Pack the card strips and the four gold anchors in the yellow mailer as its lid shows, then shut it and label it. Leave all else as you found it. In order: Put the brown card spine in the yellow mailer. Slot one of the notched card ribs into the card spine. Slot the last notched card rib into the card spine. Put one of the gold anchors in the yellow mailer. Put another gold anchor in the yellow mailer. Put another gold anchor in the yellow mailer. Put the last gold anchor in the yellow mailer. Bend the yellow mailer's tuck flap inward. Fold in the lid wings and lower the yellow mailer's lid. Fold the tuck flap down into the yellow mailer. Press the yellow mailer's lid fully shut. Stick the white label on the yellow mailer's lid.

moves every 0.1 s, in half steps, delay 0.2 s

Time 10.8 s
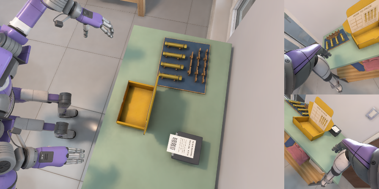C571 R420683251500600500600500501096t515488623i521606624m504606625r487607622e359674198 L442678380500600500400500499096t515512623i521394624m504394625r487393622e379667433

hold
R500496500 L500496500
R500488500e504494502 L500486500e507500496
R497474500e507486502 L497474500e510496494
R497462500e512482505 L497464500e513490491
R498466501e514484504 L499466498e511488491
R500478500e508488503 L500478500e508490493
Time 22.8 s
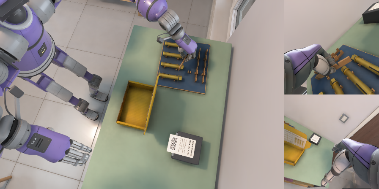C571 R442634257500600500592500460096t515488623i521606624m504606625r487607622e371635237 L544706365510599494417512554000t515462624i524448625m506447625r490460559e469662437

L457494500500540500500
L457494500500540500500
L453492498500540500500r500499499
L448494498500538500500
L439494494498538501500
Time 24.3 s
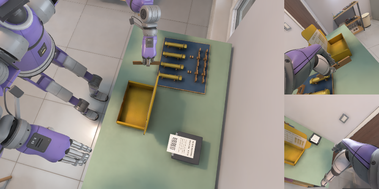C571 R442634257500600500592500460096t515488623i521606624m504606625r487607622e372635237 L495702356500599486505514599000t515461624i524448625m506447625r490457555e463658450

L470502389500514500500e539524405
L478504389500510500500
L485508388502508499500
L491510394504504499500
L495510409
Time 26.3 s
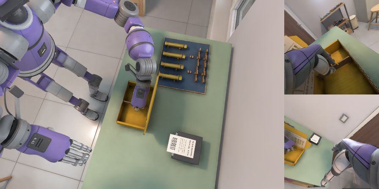C571 R442634257500600500592500460096t515488623i521606624m504606625r487607622e371635237 L485717308498600494524506597000t515461624i524448625m506447625r490457555e473672404

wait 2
L500502500t502488496i499506497m500505497
Lt501496499i500502499m500502499
Lt500501500i500499500m500499500
Lt500501500i499499500m500499500
Lt500502500i500498500m500498500
L500498500t500502500i500498500m500497500
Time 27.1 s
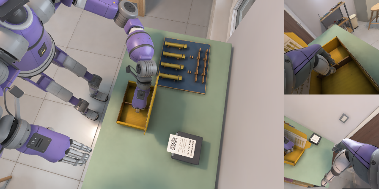C571 R442634257500600500592500460096t515488623i521606624m504606625r487607622e371635237 L485721308498600494524506597002t515463625i524447626m507446625r490457555e473673403

L497476500t500506500i500493500m500493500r500501502
L497448503500498500500t500510500i500487500m500489500r500501505
L500424521500492500500t500510500i500487500m500488500r500503506
L504418544500484500500t500506500r500502506
L509446574499472498500r500501505
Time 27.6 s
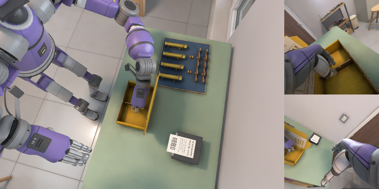C571 R442634257500600500592500460096t515488623i521606624m504606625r487607622e371635237 L485714308498600494522506597019t515471625i523437626m507437625r490458559e474671404

L514476596499464498500r500500504
L517494605498462501500
L518496606498460501500e469480611
L518498606499460498500r500500501e463472606
L519498605499460498500
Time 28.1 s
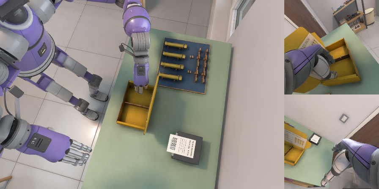C571 R442634257500600500592500460096t515488623i521606624m504606625r487607622e371635237 L488704330500600493495507600029t515475625i523431626m507431625r490460565e473666426

L527498598499460498500
L538498589500460500500
L555498579500460500500
L570500566499460498500
L587502554499460498500
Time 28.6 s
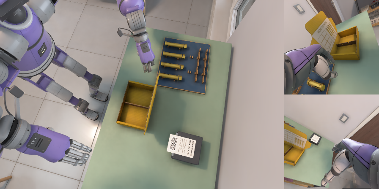C571 R442634257500600500592500460096t515488623i521606624m504606625r487607622e371635237 L496703355504600492460509591029t515475625i523431626m507431625r490460566e462658451

L597502545499460498500
L602504539499460498500
L607504535499460498500
L610506532500460497500e524512466
L610508526500460497500e528512460
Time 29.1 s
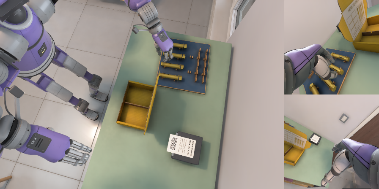C571 R442634257500600500592500460096t515488623i521606624m504606625r487607622e371635237 L520704368508599493430510571029t515475625i523431626m507431625r490460566e460657454

L612512519500460497500
L615516514499458498500
L613516508497460497500
L612516507499460496500
L593516504500466497500
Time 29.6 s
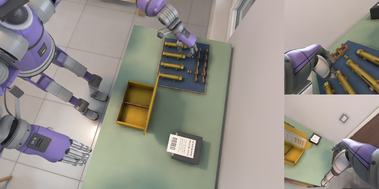C571 R442634257500600500592500460096t515488623i521606624m504606625r487607622e371635237 L549707374510599495410511541029t515475625i523431626m507431625r490460566e468661442

L572512501500476497500
L541506499500486497500
hold
L502500499
hold
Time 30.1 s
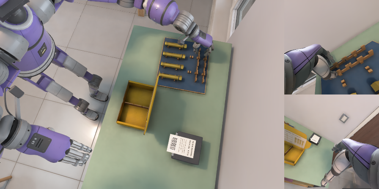C571 R442634257500600500592500460096t515488623i521606624m504606625r487607622e371635237 L567710375512599497403513520029t515475625i523431626m507431625r490460566e475663424

L500502500t500497500i500504500m500503500
L499514498t500494500i500506500m500505500
L499526498502500499500i500506500
L499532498t500495500i500507500m500505500
L499530498t500496500i500506500m500505500
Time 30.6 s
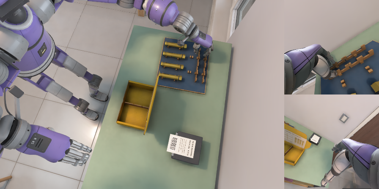C571 R442634257500600500592500460096t515488623i521606624m504606625r487607622e371635237 L567711375513599497403513520022t515471625i524435626m507434625r490460566e475663423

L499528498t500495500i500507500m500505500
L500524500t500495500i500507500m500505500
L500514500t499495500i500507499m500505500
Lt499495500i500506499m500505500
Li500502500m500505500
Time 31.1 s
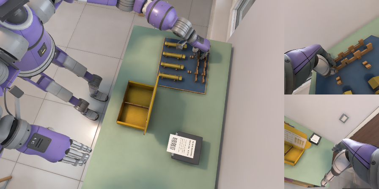C571 R442634257500600500592500460096t515488623i521606624m504606625r487607622e371635237 L567718375513599498403513520006t516464625i524445626m507442625r490460566e474666422

Lt500500499m500505500
Lt501493498i499504498m499502499r500500499
L500498500t501487495i498508497m499503497r500500497
L500476500t502481493i498509496m499505496
L500452500500502500500t502483494r500500497
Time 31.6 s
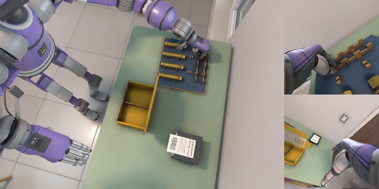C571 R442634257500600500592500460096t515488623i521606624m504606625r487607622e371635237 L567719374513599498403514520001t515463625i524448626m506447625r490460566e474666421

L490442501498512501500r500500497e504472529
L477450501498526501500r500500497
L470464502500534500500r500500497
L465484499500538500500
L465492499500538500500r500499497
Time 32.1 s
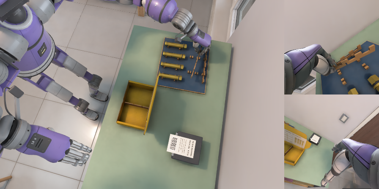C571 R442634257500600500592500460096t515488623i521606624m504606625r487607622e371635237 L564707375513599496406514532000t515461624i524448626m506446625r490460561e474662427

L465492499498538501500
L463492500498538501500
L459494498498540501500r500499499
L448494492500538500500
L433492484500536500500
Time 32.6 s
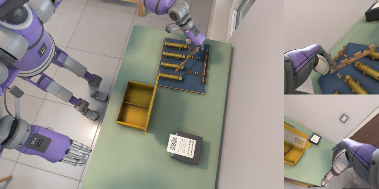C571 R442634257500600500592500460096t515488623i521606624m504606625r487607622e371635237 L554705374511599492422514561000t515461624i524448626m506446625r490459557e471660436

L414492474500532500500i497509496r500499499
L405490466498526501500
L397492460498520501500
L398492459500512503500e481488533
L398494453
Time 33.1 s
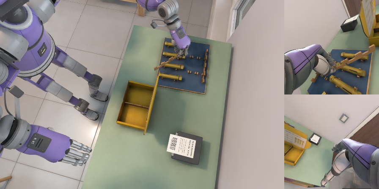C571 R442634257500600500592500460096t515488623i521606624m504606625r487607622e371635237 L534703368509599489442514580000t515461624i524448625m506446625r490457556e466659446

L400494449501498502500
L402496439500486500500
L411498437500476500500
L418498433498468501500
L432500437498464501500
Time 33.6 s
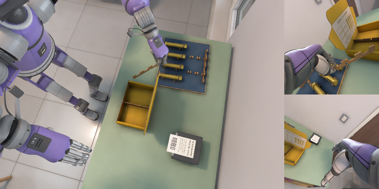C571 R442634257500600500592500460096t515488623i521606624m504606625r487607622e371635237 L509701355509599489440514579000t515461624i524448625m506446625r490457556e462659450

L439500436500462500500
L447502435500460500500
L462504432500462500500
L480508428501462502500e514542385
L496512422501462502500e512530379
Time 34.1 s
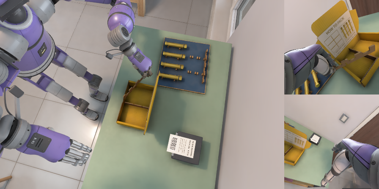C571 R442634257500600500592500460096t515488623i521606624m504606625r487607622e371635237 L492702339512599492418514555000t515461624i524448625m506446625r490457556e465674433

L506514421501464502500
L508512432500470500500
L506508452502478499500
L503504473502486499500
hold
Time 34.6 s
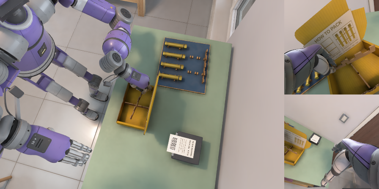C571 R442634257500600500592500460096t515488623i521606624m504606625r487607622e371635237 L492704320512599496405513528000t515461624i524448625m506446625r490457556e466682404

hold
hold
L509512498498494507500
L516524497498486510500
L514534498499488508500
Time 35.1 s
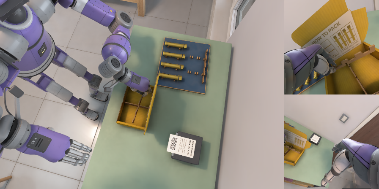C571 R442634257500600500592500460096t515488623i521606624m504606625r487607622e371635237 L492705318513599497404513524000t515461624i524448625m506446625r490457556e466682398

L506536500
L500532500498498501500
L500526500
L500524500500500500500
L500524500e498502504
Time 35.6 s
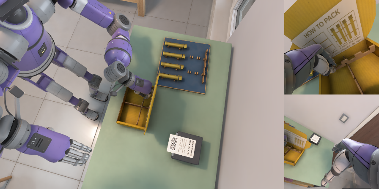C571 R442634257500600500592500460096t515488623i521606624m504606625r487607622e371635237 L494713318507600497402508517000t515461624i524448625m506446625r490457556e464685397

L500522500
L500520500
L500520500
L499518498
hold
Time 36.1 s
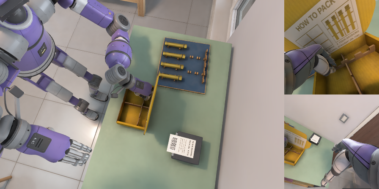C571 R442634257500600500592500460096t515488623i521606624m504606625r487607622e371635237 L494719318508600497402508517000t515461624i524448625m506446625r490457556e462686398

L499504498
hold
Li497510496
hold
Lt502488496i498508497m500504498
Lt501496499i500503499m500501499
